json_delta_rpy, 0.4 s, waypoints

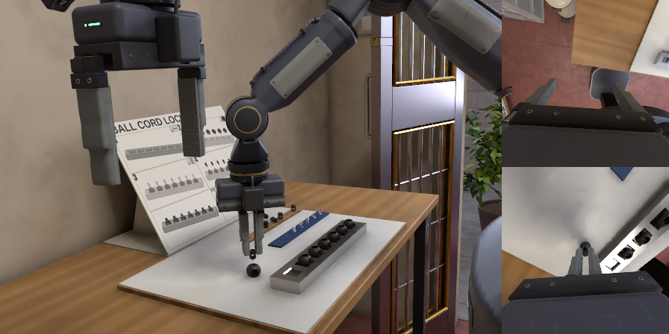R 525 -31 64, 0 0 -100, -81 -59 0, 10. L 418 342 297, 0 0 -100, 0 -100 0, 110. Camera 151 675 369, 45 -87 -20, -89 -45 -5

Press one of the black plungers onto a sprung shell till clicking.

{"right": {"position": {"x": 0.6, "y": -0.5, "z": -9.0}, "rotation": {"roll": 0.0, "pitch": -0.1, "yaw": 0.0}, "grip": 0.06}, "left": {"position": {"x": 0.1, "y": -0.2, "z": 0.0}, "rotation": {"roll": 0.0, "pitch": -0.1, "yaw": 0.0}}}
